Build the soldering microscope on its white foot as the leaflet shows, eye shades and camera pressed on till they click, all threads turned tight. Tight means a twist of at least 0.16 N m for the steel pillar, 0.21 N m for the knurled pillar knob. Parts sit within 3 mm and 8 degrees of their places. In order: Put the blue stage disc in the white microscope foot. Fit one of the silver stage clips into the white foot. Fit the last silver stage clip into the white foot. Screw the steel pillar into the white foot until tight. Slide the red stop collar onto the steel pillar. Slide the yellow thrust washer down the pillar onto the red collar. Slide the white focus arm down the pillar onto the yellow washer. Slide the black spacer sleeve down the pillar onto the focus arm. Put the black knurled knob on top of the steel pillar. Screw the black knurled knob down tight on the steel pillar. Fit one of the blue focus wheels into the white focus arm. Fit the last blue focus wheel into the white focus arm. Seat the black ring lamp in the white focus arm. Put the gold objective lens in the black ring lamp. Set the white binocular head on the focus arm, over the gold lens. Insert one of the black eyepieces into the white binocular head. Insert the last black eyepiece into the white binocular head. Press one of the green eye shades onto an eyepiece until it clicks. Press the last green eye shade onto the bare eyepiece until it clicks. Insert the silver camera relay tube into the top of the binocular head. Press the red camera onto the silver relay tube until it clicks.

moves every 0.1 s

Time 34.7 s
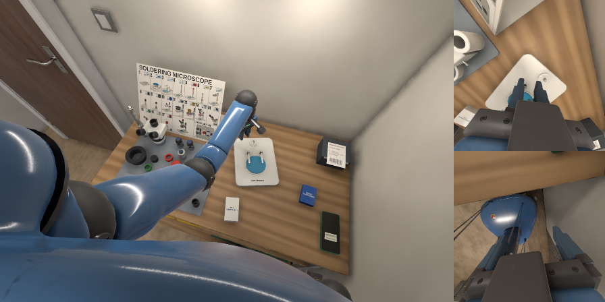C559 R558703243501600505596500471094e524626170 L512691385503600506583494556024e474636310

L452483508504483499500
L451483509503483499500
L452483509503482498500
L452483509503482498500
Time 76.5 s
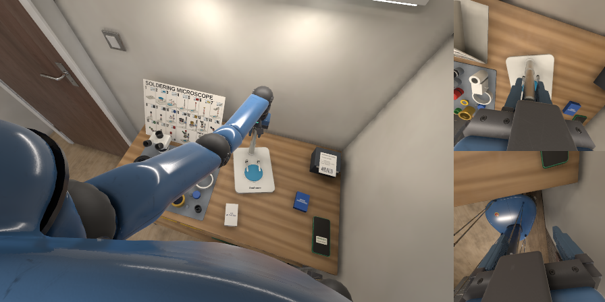C559 R558703243501600505596500471094e524626170 L528694388500600500598500479031e487620322

hold
hold
L500500500500505500500
L500500500500524500500
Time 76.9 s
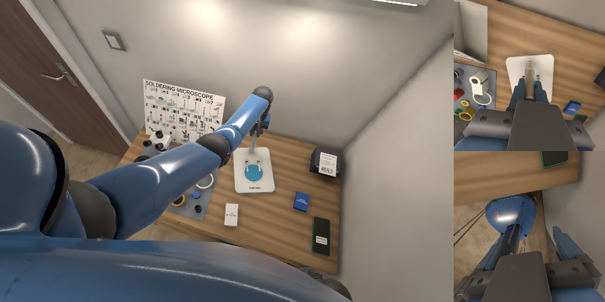C559 R558703243501600505596500471094e524626170 L528694388500600500597500475021e487620322

L500500500500544500500
L500500500500551500500
L500500500500552500500
L500500499500553500500
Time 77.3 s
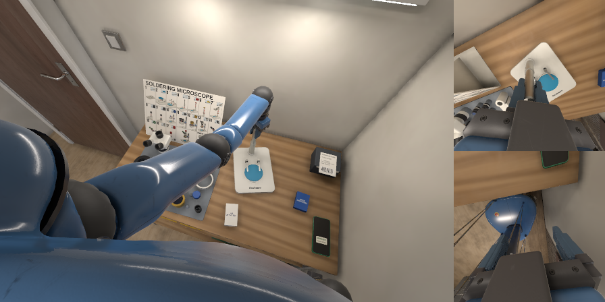C559 R558703243501600505596500471094e524626170 L528694388500600500556500417021e487620322

L500500499500553500500
L500500499500553500500
L500500499500553500500
L500500499500553500500
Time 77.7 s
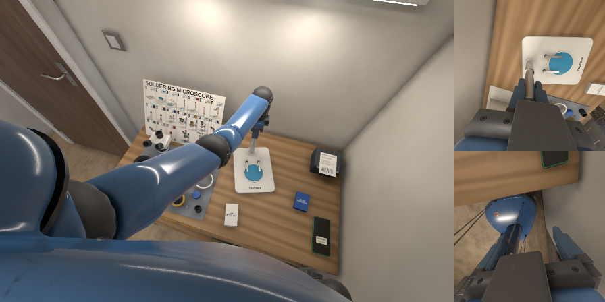C559 R558703243501600505596500471094e524626169 L528694388500600500477500403021e486621321

L500500499500553500500
L500500499500553500500
L500500499500554500500
L500500499500554500500
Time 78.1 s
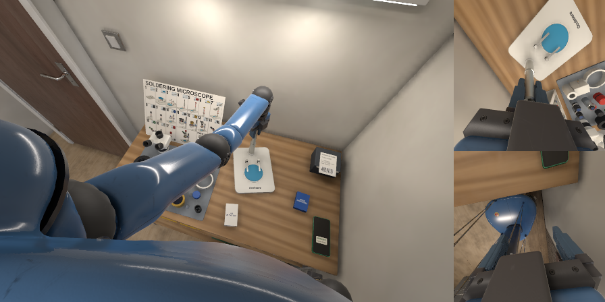C559 R558703243501600505596500471094e524626169 L528694388500600500414500448021e486620321

L500500499500549500500
L500500500500530500500
hold
hold
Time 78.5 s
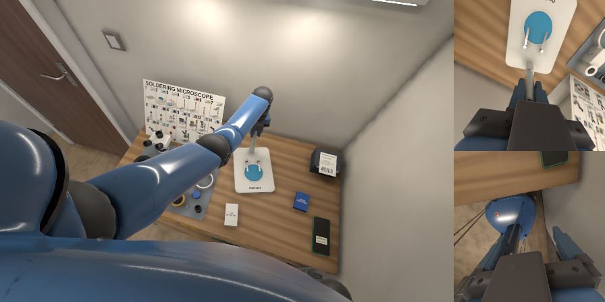C559 R558703243501600505596500471094e524626170 L528694388500600500400500492022e487620322

L500500500500501500510
hold
hold
hold
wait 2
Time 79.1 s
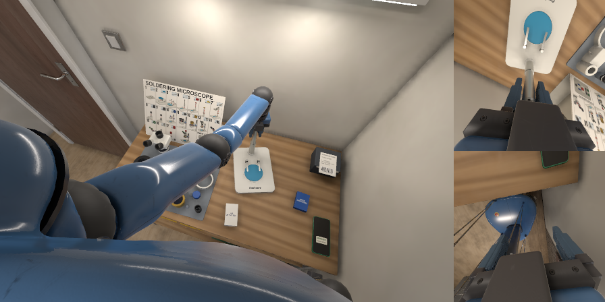C559 R558703243501600505596500471094e524626170 L528694388500600500400500492032e487621321

hold
hold
L499486500
L500472500
L500467500
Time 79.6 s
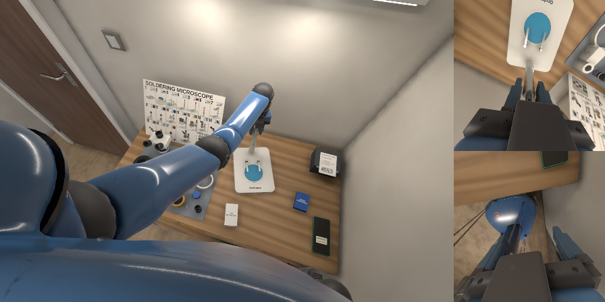C559 R558703243501600505596500471094e524626169 L528688388500600500400500493032e486622320

L497466499
L484473497501499501500
L470484494503498501503
L459497492504498501500
